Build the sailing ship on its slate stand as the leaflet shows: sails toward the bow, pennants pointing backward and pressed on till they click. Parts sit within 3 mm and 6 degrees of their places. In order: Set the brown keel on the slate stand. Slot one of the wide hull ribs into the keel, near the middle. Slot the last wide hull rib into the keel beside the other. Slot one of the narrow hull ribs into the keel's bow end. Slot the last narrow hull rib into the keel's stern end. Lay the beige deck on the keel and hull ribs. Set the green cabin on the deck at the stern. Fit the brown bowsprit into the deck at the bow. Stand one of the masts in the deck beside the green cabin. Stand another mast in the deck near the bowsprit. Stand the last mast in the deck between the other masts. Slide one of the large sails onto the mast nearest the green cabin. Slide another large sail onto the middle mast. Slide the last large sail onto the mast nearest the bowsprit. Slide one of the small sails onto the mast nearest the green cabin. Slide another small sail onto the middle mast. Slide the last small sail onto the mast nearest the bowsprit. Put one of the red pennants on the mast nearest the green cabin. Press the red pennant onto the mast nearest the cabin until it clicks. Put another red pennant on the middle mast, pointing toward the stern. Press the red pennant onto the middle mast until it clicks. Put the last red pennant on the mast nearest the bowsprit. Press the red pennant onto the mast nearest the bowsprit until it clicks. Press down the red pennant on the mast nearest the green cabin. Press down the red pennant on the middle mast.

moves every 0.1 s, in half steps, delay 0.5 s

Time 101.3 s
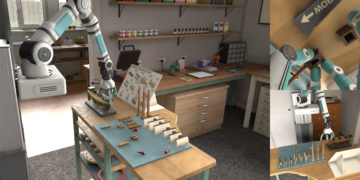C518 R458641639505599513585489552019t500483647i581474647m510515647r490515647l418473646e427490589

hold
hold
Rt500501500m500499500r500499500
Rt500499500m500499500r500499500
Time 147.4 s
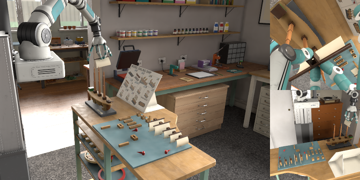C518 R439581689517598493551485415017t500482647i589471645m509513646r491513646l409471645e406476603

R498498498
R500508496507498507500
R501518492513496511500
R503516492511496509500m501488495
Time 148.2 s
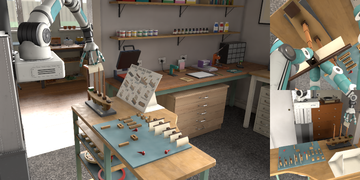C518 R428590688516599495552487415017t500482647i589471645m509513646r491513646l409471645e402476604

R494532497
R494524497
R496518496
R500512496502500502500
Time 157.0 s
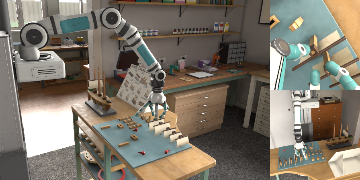C518 R535645582500600500552500415036t500474646i613463629m515521646r485521646l387464629e470506559

R498510498
hold
hold
hold
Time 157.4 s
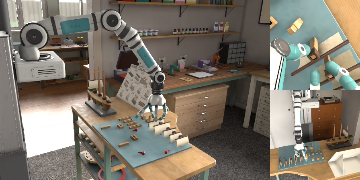C518 R535649582500600500552500415036t500474646i613463629m515521646r485521646l387464629e470509560

Rt500502500m499498500r502497500
Rt500504500m498497500r503496500
Rm498497500
Rt500504500m497497500r503496500
Rt500504500m497497500r503496500
Rm497496500r503496500
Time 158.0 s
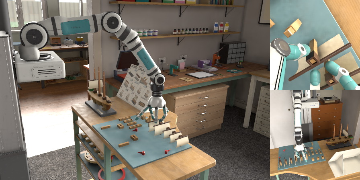C518 R535651582500600500552500415036t500474646i613463629m515521646r485521646l387464629e471511560

Rt500500501m498496500r503496500
Rt500499500m498496500r503496500
Rm497496500r500500499
Rm497496500r499500499
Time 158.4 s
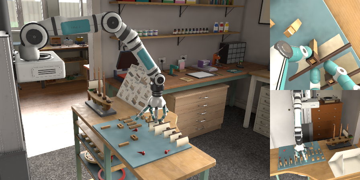C518 R535651582500600500552500415027t500478646i613463629m513518646r488517647l387464629e471511560

Rt500501500m500499500r501498500
Rt500507497i498501502m498496497r504494498l502500502
Rt500512494i495502505m495492494r507490495l505502504
Rt500516492i494502505m493489492r508488492l506502505
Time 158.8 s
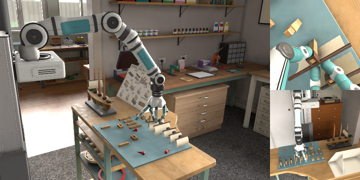C518 R535651582500600500552500415021t500478647i613463629m510514647r491514647l387464629e471511560

R498490500i494502505r507488492l506502505
R498476498i494502505l506502505
R498454498i494502505m495489494r505488493l506502505
R498428498i494502504m496489494l506502504
R496404504t500514492i494502504l506502504
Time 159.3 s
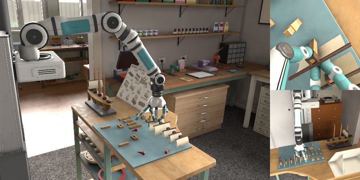C518 R535651582500600500552500415017t500480646i611464630m509513646r492513647l389464631e471511560

R491386509i494502504r505488493l507502504
R479388528498500500500i493502504l507502504
R461404555r504487493l507502504
R444424577498500498500m497489494l507502504
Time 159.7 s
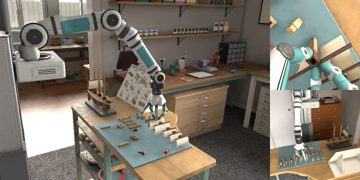C518 R535646582500600500552500415016t500480646i604466636m507512645r493512646l396466637e470507560

R435436588498500496500i496501502
R433442592496500496500i496501502
R433444592
R435444590498500498500
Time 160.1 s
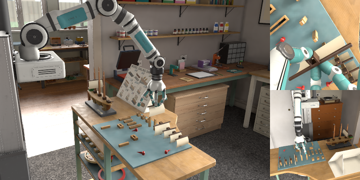C518 R533624585501600500552499415016t500480646i597469641m508512645r493512646l404469641e464490560

R435444590498500496500
R433444590498500496500
R433444592500500496500
R435444592500500496500i499501500m498489495r503487493
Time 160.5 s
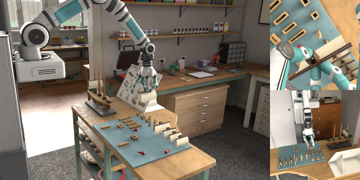C518 R520610603504600498552496415016t500480646i592470644m508512645r493512646l410471645e453477568

R435444590498500498500
R433444590498500498500
R433444590498498496500
R433444590498498496500
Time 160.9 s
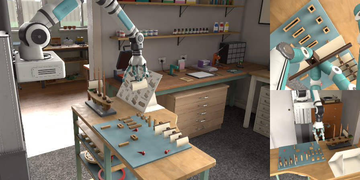C518 R506599623507600496552493415016t500480646i590470645m508512645r493512646l411471645e441470575

R433444590498500496500
R429448588m498489495r502486493
R420454581498500496500
R404468561498500496500
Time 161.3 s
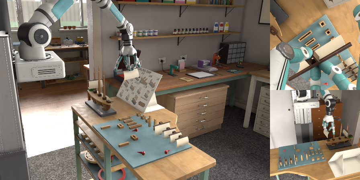C518 R492587643510599495552491415016t500480646i589471645m508511646r493512646l411471645e431467582

R388490536498500496500
R381510509
R378522490500500498500m500490495
R397536482500500498500
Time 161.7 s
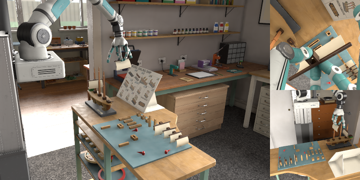C518 R478576663513599494551488415016t500480646i589471645m508511646r493511646l411471645e422467589

R429554483
R461552488500500500500
R484528495
hold
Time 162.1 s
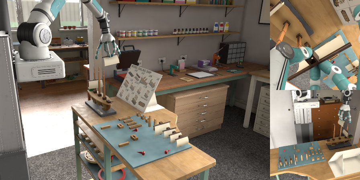C518 R455573673516598492551485415016t500479646i589471645m508511646r492511646l411471645e412465592

hold
hold
hold
hold
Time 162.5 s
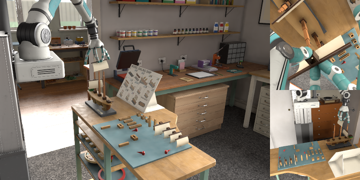C518 R439583670518598492551484415016t500479646i589471645m508511645r492511646l411471645e405464593

R500498496t500516491m501489496r501486493
hold
hold
R498496496
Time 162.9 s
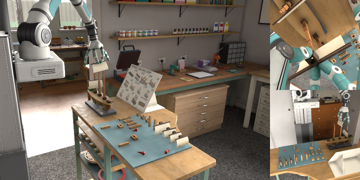C518 R439584670518598492551484415016t500479646i589471645m508511645r492511646l411471645e405464593

hold
R498500496
R501510492508500505500
R503518490513502507500
R503516492512502505500
R501514494
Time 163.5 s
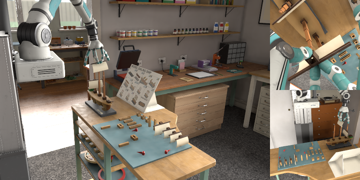C518 R439584670518598492551484415016t500479646i589471645m509511646r492511646l411471645e405464593

R496520496
R496528498
R496534498
R496532498
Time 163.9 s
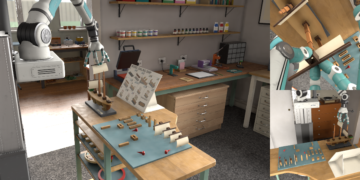C518 R439587669514599498551491414016t500479646i589471645m509511646r492511646l411471645e406463592

R496526498
R496516498
R498512496502498502500
R500510496502498504500
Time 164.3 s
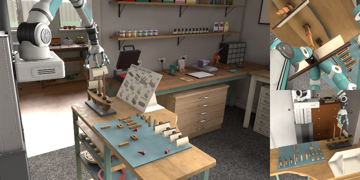C518 R439592669514599499551492414016t500479646i589471645m509511646r492511646l411471645e407465593

R500506496502500504500
Rt501516491m501490496r500486494
hold
hold
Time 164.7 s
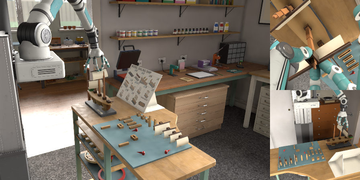C518 R438597669514599499551492414016t500479646i589471645m509511646r492511646l411471645e407468596

R502500496501500508500
R506504497504500516500
R509510495504500518500
R507514495504500516500
